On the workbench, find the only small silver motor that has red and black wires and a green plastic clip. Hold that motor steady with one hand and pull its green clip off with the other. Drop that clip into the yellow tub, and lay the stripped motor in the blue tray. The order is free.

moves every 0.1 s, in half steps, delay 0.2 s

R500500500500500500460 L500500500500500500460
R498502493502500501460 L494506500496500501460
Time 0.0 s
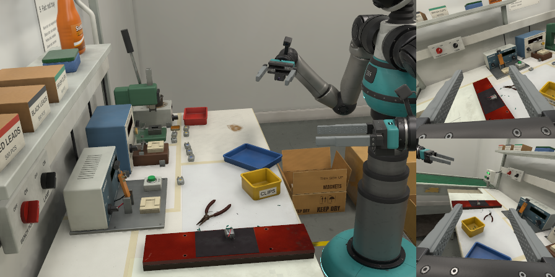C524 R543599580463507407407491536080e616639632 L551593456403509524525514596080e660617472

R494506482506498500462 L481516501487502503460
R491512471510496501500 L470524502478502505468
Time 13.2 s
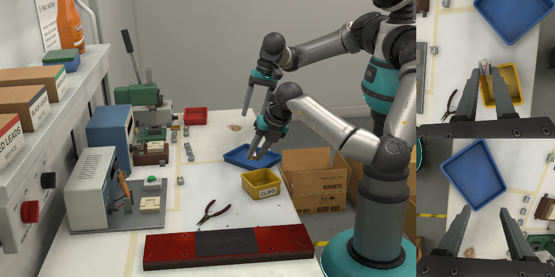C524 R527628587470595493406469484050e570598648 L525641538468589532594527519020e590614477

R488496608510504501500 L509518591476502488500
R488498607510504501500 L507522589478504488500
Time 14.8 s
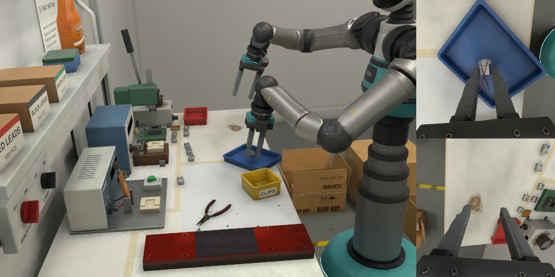C524 R522626628468595506406470483050e588589670 L527658569482598509598517510020e574616508

L501512498
L500506500
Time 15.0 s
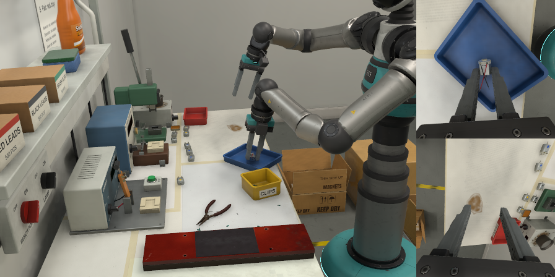C524 R522626628468595506406470483050e588589670 L527660569482598510598517510020e575617508

hold
hold
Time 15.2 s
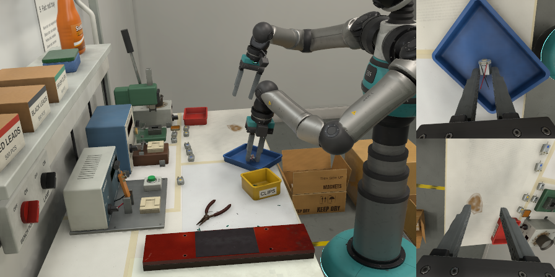C524 R522626628468595506406470483050e588589670 L527661569482598509598517510020e576617508

L500502500500500500515
L500502500500500500508
L500500500
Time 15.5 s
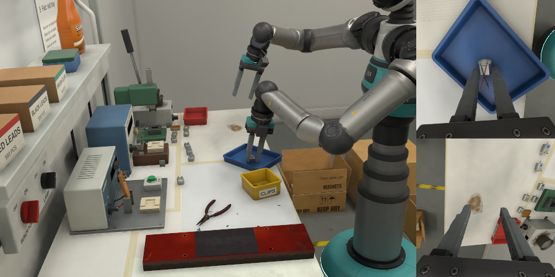C524 R522626628468595506406470483050e588589670 L527661569482598510598518510024e576617508

hold
L501488498
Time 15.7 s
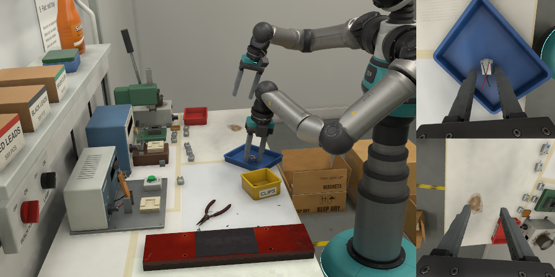C524 R522626628468595506406470483050e588589670 L527661569482598510598517510028e575617508

L504466499
L512442495500500500522
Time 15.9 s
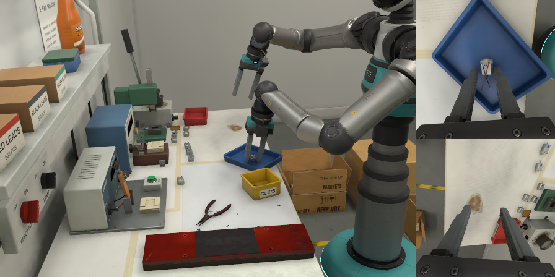C524 R522626628468595506406470483050e588589670 L527661569482598509598517510028e575617508

L521422491499500502500
L531414485501500504500
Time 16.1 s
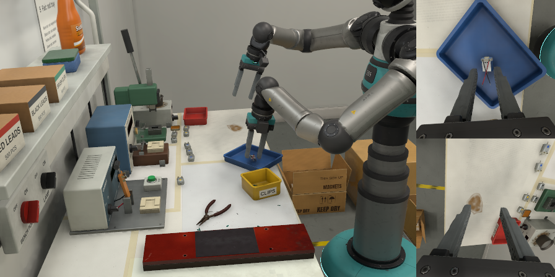C524 R522626628468595506406470483050e588589670 L528654568482598510598517510029e574616507

L538416483502500507500e494482478
L540426482502500507500e493484480
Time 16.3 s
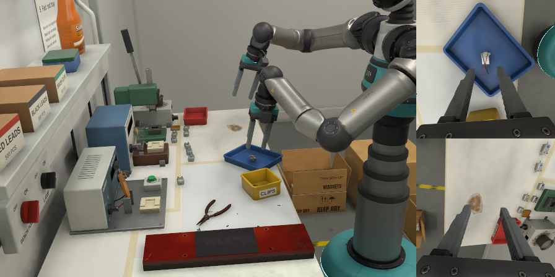C524 R522626628468595506406470483050e588589670 L531645567480597510598519510047e573614506

L536440483503500505500e493482480
L526460488e492480483
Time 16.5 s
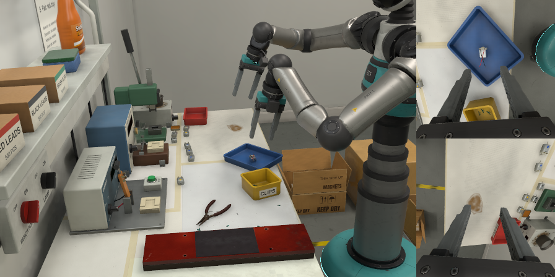C524 R522626628468595506406470483050e588589670 L534638565477597511597522511050e573613505

L512482495e494486492
Le496496499
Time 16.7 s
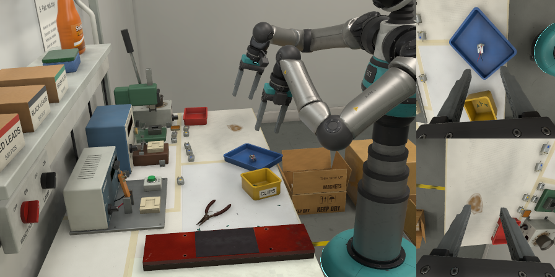C524 R522626628468595506406470483050e588589670 L538631563475596512597524511050e572610501

hold
hold
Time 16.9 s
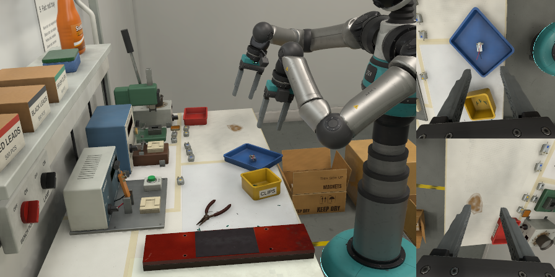C524 R522626628468595506406470483050e588589670 L539631563476596512597523511050e572610501

L500500500
hold
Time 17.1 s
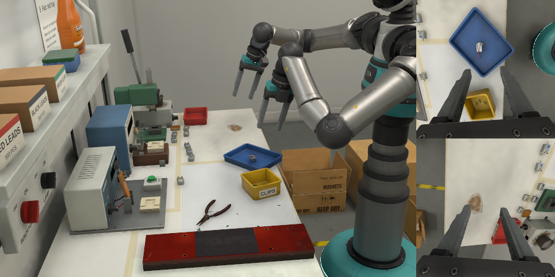C524 R522626628468595506406470483050e588589670 L539631563476596512597523511050e572610501

hold
hold
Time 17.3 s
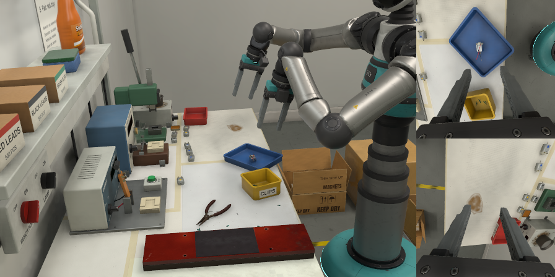C524 R522626628468595506406470483050e588589670 L539631563476596512597523511050e572610501

hold
hold
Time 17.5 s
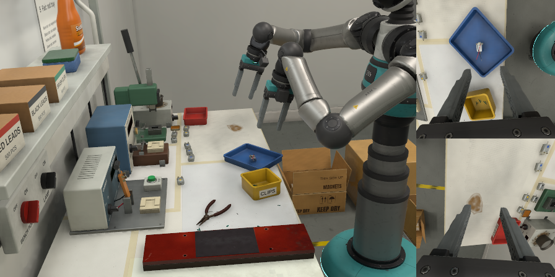C524 R522626628468595506406470483050e588589670 L539631563476596512597523511050e572610501

hold
hold
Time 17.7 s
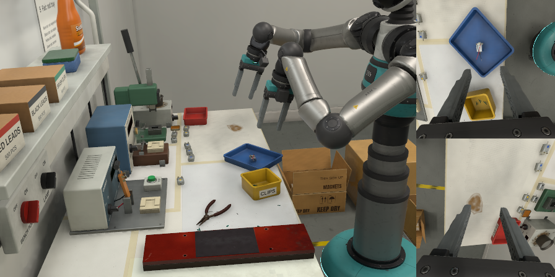C524 R522626628468595506406470483050e588589670 L539631563476596512597523511050e572610501

done
